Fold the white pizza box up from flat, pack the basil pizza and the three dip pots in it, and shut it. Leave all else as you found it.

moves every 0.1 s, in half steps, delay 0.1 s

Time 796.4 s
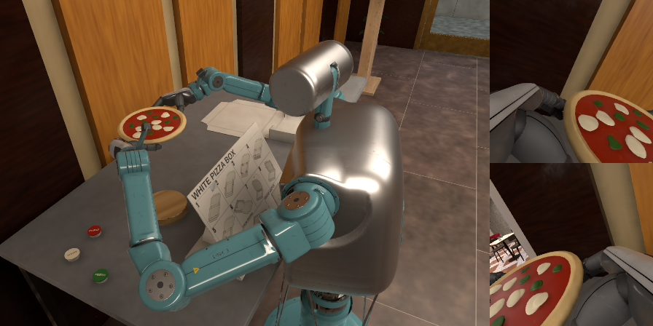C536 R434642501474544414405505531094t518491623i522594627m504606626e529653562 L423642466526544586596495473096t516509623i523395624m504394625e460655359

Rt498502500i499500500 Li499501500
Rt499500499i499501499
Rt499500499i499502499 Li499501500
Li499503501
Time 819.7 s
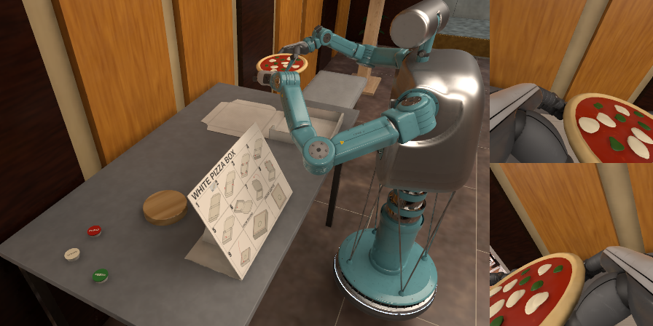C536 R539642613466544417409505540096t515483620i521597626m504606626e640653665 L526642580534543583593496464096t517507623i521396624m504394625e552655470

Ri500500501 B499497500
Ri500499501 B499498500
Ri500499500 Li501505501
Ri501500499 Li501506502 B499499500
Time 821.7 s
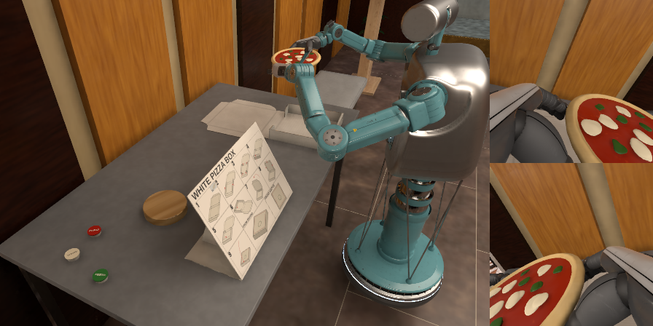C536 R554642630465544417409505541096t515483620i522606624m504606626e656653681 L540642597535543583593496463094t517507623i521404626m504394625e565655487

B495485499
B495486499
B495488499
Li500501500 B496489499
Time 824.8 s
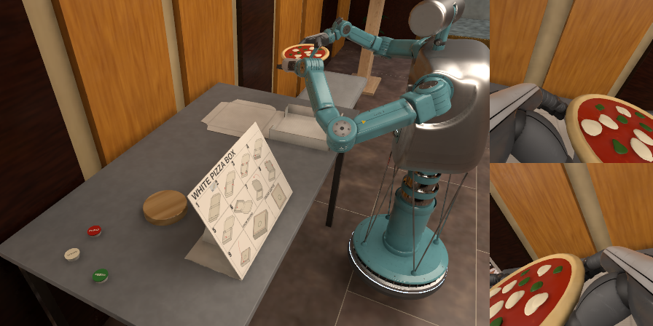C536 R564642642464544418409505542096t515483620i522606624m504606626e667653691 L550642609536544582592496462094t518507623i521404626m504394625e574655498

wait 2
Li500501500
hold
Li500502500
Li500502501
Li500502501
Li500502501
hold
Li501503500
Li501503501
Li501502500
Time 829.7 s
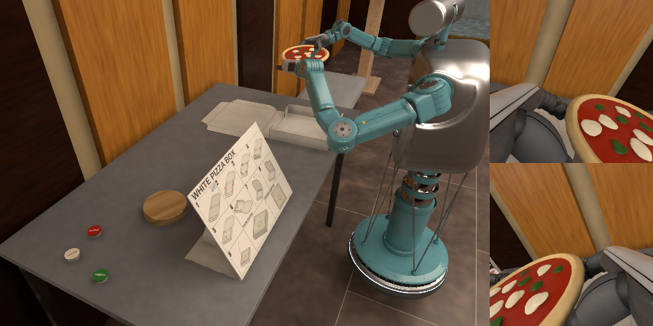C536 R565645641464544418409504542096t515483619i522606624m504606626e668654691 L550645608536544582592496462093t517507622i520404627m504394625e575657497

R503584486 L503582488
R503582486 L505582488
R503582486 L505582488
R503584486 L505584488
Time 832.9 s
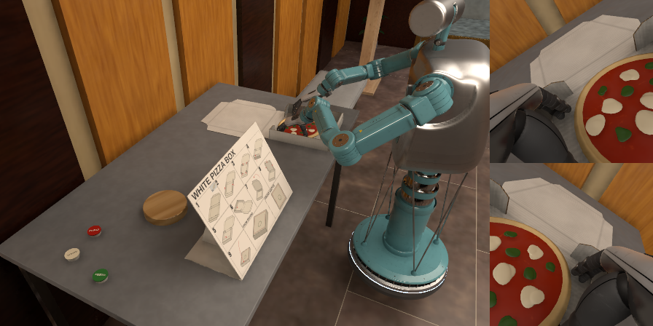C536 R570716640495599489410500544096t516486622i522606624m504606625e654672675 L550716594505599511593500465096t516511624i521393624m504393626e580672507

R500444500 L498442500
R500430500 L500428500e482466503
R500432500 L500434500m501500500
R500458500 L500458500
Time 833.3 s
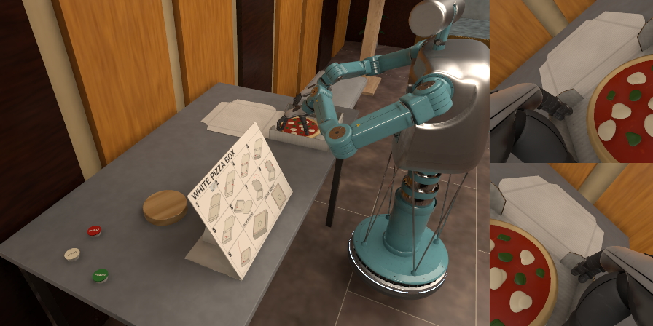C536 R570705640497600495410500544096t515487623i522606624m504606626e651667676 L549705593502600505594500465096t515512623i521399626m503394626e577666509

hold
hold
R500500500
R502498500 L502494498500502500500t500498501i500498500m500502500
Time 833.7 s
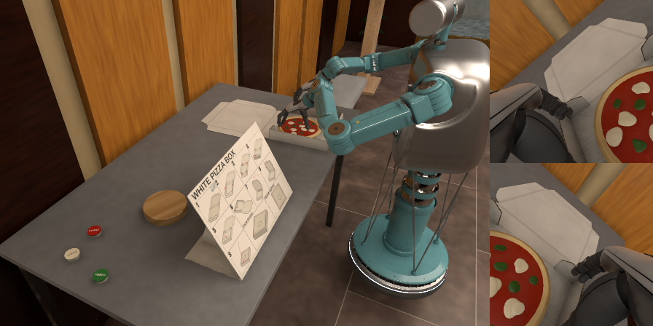C536 R570701640498600495410500544096t515487623i522606624m504606626e651666676 L550701593502600505594500465096t515512623i521399626m504394626e577665510

R516494507502494500500 L513470485500508500500
R533488514502486500500 L527442473498512502500t500496501i501500500
R541484516502484500500 L534428468498516502500t500498501
R541484516502484500500 L536426468498516500500t500493502i500505501m500503500
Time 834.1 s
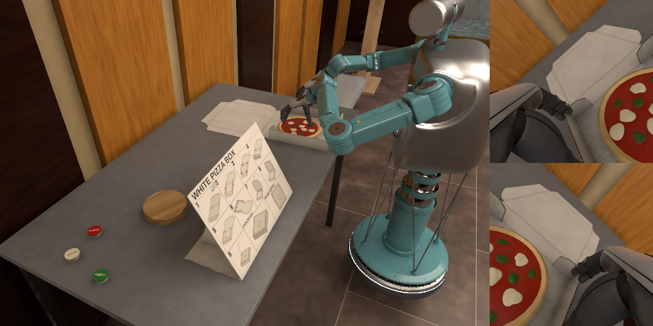C536 R574699642498600496408499538096t515488623i522606624m504606626e654665679 L553693589501600504591500459096t515509624i521398625m504396626e576663506

R541486516502484498500 L534426466498516500500t500496500i500504500m500504500
R541486518502484498500 L534426466498516500500t500496500i500504500m500504500e489460473
R541484518502484498500e542478532 L536426468498516500500i500502499m500504499
R541484516500482500500 L536426468498518500500t499497500i500503500m500504500
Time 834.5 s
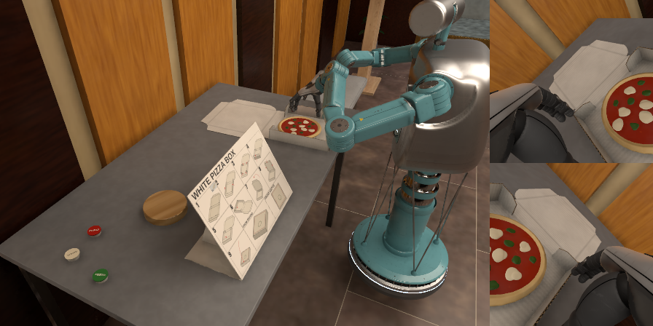C536 R584696646499600497403499526096t515488623i522606624m504606626e665661687 L562675582501600503585501447087t516503625i521403626m504400625e573653499

R541484516500482500500 L534426466498518500500t499496500i500503500m500505500
R541486516502484498500 L534426466498516500500i500505500m500505500
R539486518502484498500 L534424466498516500500t500497500m500505500e495444480
R541486518502484500500 L534426468496516500500t500497500i500504500m500505500e495434476
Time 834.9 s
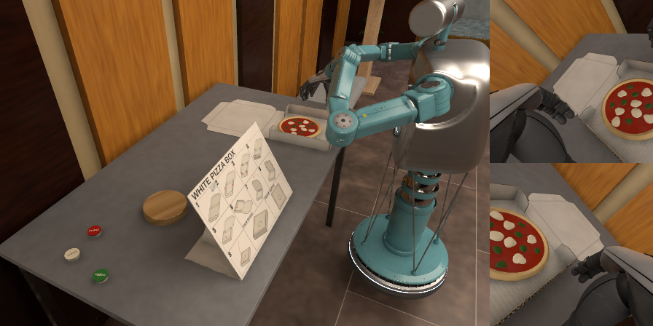C536 R593693650499600499401500513096t515488623i522606624m504606626e675657692 L569660574500600502578501437077t515500625i521408626m504406625e572644494

R541484516502484500500 L536426468498516500500t500497500i500503500m500505500e501428472
R541484516502484498500 L536426468498516498500t500497500i500505500m500505500e505430472
R539484516502484498500 L534426466498516498500t500497500m500505500e507438476
R537486516500484500500 L532430468498516500500t500497500i500503500e511440475
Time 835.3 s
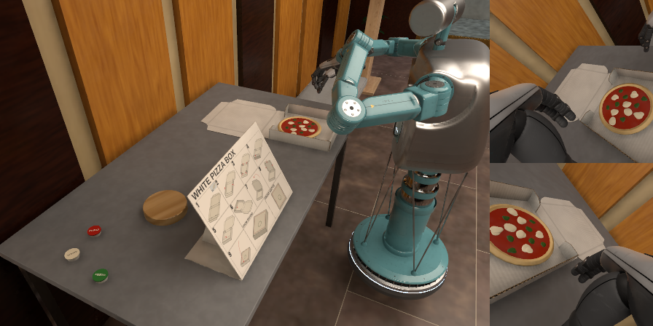C536 R602689654500600500400500501096t515488623i522606624m504606626e685651696 L577644567500600501570501428069t515496625i521413625m504412625e573630489

R525492511500490500500 L521456481t500497500e509458480
L508484494t500497500e504484494
Lt500499500i500502500m500501500
Lt500495500i500505500m500503500
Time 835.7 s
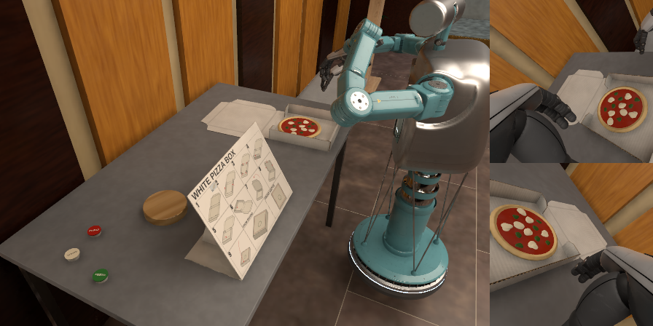C536 R605688655500600500400500497096t515488623i522606624m504606626e689649696 L580638565500600500567500426064t515493625i521414626m504414625e574625486

Lt500501500i500501500m499500500
Lt500495500i500502500m500502500
Lt500501500i500497500m500499500
L500498500
hold
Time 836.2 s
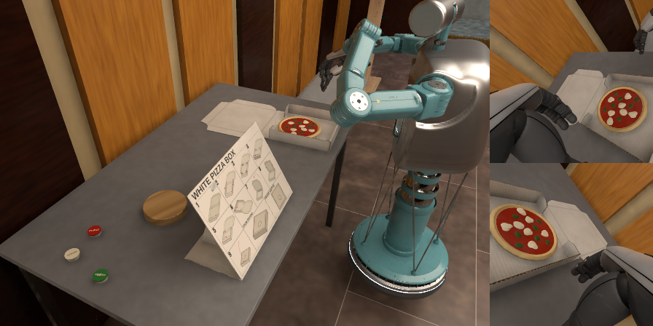C536 R605688655500600500400500497096t515488623i522606624m504606626e689649696 L580638565500600500567500426060t515491625i521416626m504415625e574625486

hold
hold
B500501500
B501506498
B502513496
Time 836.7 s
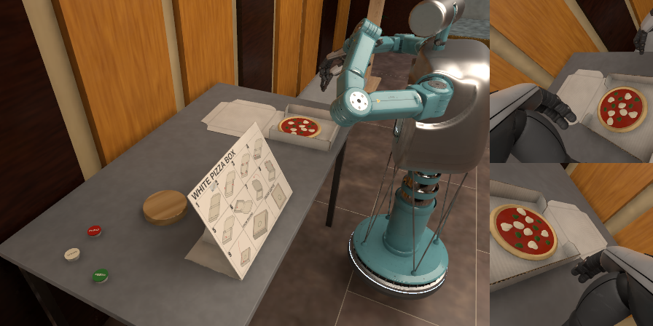C536 R605688654500600500400500497096t515488623i522606624m504606626e689649696 L579638565500600500567500426062t515492625i521415626m504415625e573625486

L498502498 B503520495
B503526493
B504532491
B505537490
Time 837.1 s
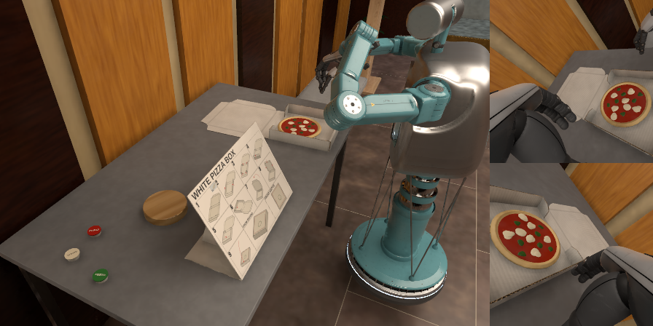C536 R601688647500600500400500499096t515488623i522606624m504606626e686649686 L574638557500600500565500424062t515492625i521415626m504415625e566625479

B507543488
B508548486
B508553485
B508557485
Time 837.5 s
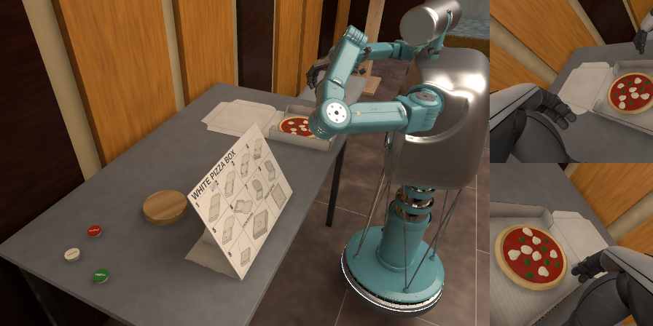C536 R593688632500600500400500503096t515488623i522606624m504606626e680649668 L562638544500600500562500422062t515492625i521415626m504415625e551625466

B509560483
B509563482
B510566482
B510568481
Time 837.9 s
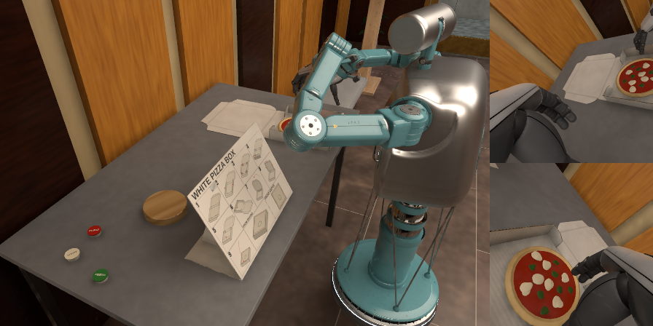C536 R583688616500600500400500508096t515488623i522606624m504606626e674649651 L549638529500600500558500419062t515492625i521415626m504415625e537625454

B511570480
B511571480
B511571481
B511570481
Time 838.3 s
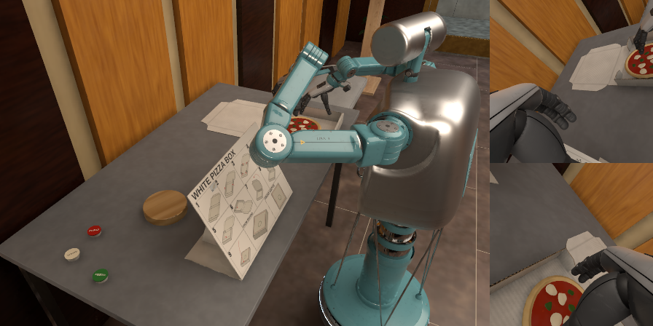C536 R570688595500600500401500514096t515488623i522606624m504606626e662649625 L530638511500600500553500415062t515492625i521415626m504415625e514625437

B510569481
B510567481
B510565481
B510563482
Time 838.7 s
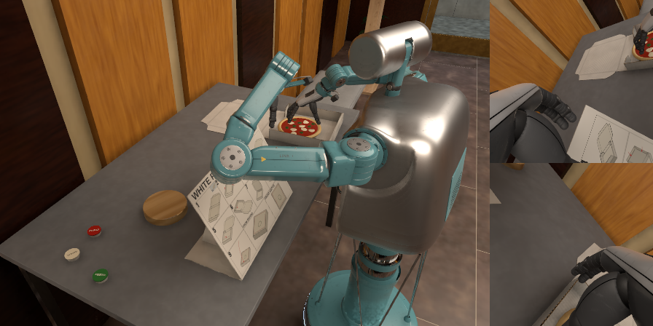C536 R554688574500600500402500521096t515488623i522606624m504606626e646649595 L508638493500600500547500412062t515492625i521415626m504415625e484625418

B509559484
B508555485
B507551486
B507546487
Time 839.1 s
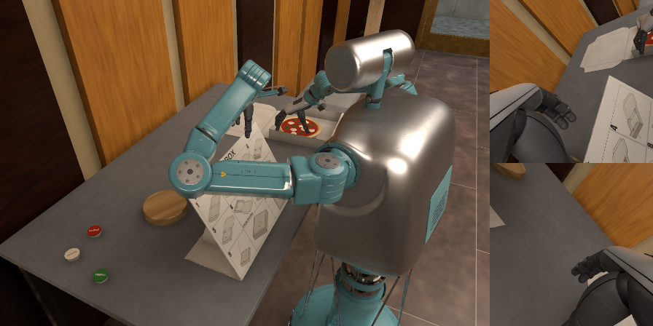C536 R541688559500600500403500525096t515488623i522606624m504606626e634649575 L492638480500600500543500410062t515492625i521415626m504415625e464625406

B506541488
B505535490
B504530492
B503523494
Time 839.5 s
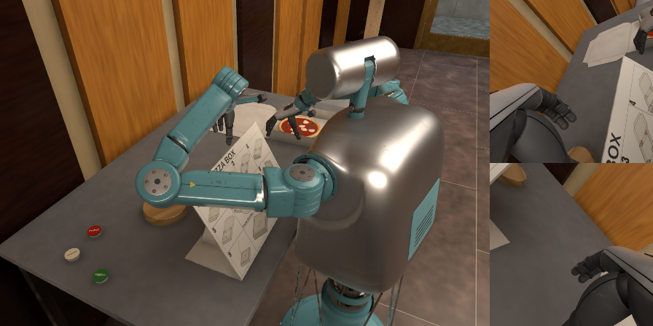C536 R533688551500600500404500528096t515488623i522606624m504606626e628649566 L482638473500600500541500409062t515492625i521415626m504415625e454625401

B502517495
B502510497
B501504499
hold
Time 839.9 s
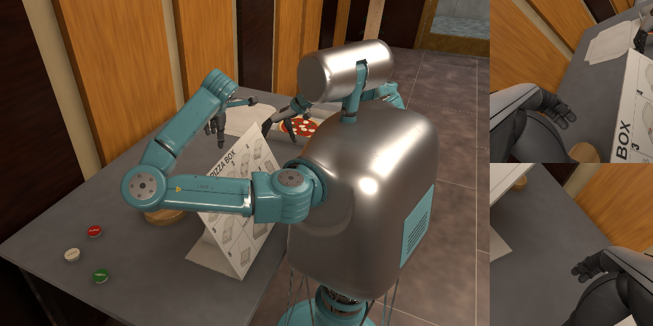C536 R530688547500600500404500529096t515488623i522606624m504606626e623649560 L477638470500600500539500408062t515492625i521415626m504415625e447625398

hold
hold
hold
L464522496500490500500
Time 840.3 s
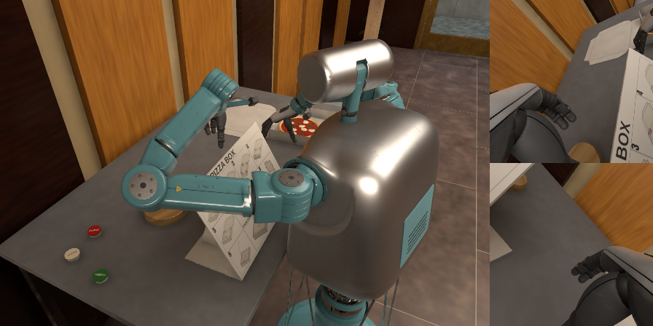C536 R530688547500600500404500529096t515488623i522606624m504606626e623649560 L477638470500600500540500408062t515492625i521415626m504415625e447625398

L429546491500480500500
L411556488500476500500
L411556488500476500500
L413556490500476500500
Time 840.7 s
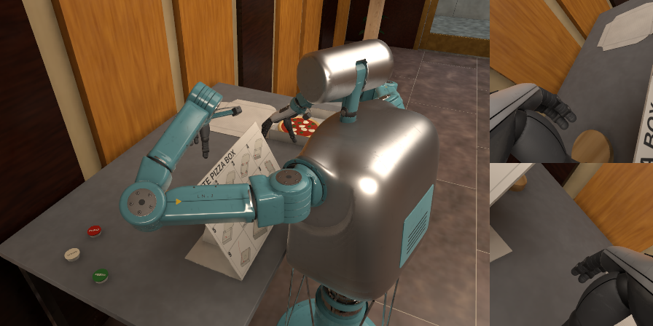C536 R530688547500600500404500529096t515488623i522606624m504606626e623649560 L463647468500600500552500414063t515492625i521415626m504415625e447630390

L415556490500478500500
L413554490500478502500
L413554488500476502500
L415556488500476502500
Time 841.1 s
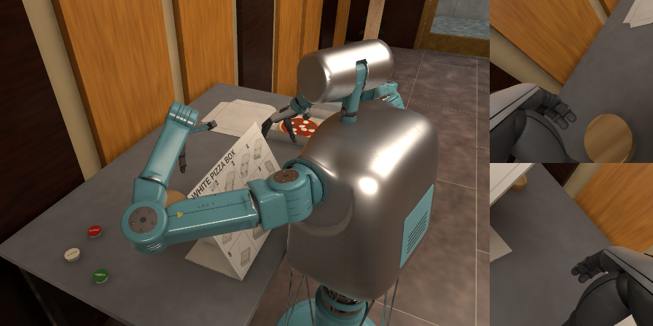C536 R530688547500600500404500529096t515488623i522606624m504606626e623649560 L442660466500600500567499426063t515492625i521415626m504415625e449638380

L413556490500476502500
L413554490500476500500
L415554490502476500500
L415554490502476502500
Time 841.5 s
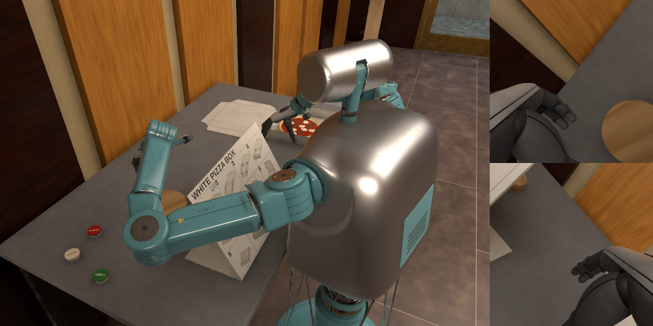C536 R530688547500600500404500529096t515488623i522606624m504606626e623649560 L424672463501600500579499439063t515492625i521415626m504415625e450642378

L413556490500476502500e500512506
L413556490500478502500
L413554490500478502500
L413554490500476500500
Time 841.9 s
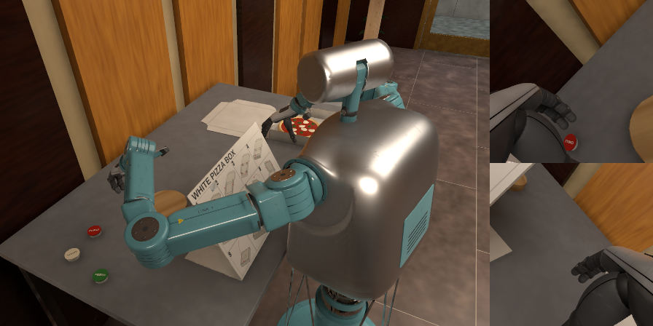C536 R530688547500600500404500529096t515488623i522606624m504606626e623649560 L405684461500600500588500453063t515492625i521415626m504415625e450645380

L413554490500476500500
L413554490502476502500
L413554490502476502500
L411554490500476502500
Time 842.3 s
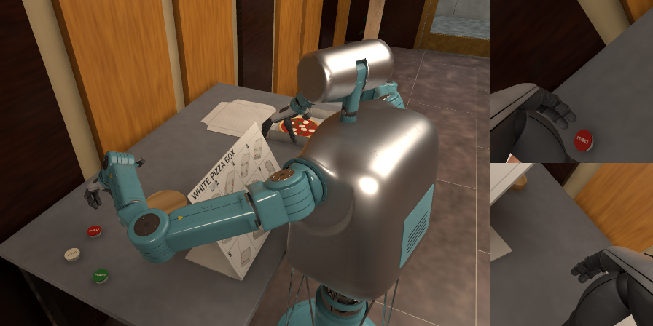C536 R530688547500600500404500529096t515488623i522606624m504606626e623649560 L387696458501600500595499469063t515492625i521415626m504415625e449649389

L418550492500478502500
L450530496500486502500
L482510501
hold
